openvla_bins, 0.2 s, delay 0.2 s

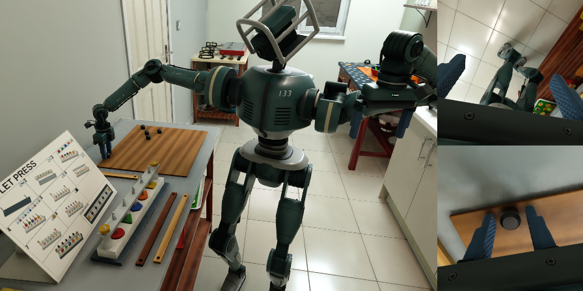R -523 39 1428, -3 89 46, 15 -45 88, 40. L 393 -31 759, -3 88 47, -100 1 -8, 110. Base. Camera 740, 3 -88 -47

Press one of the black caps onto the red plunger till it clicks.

128 128 128 128 128 128 0 128 128 128 128 128 128 255 128 128 128
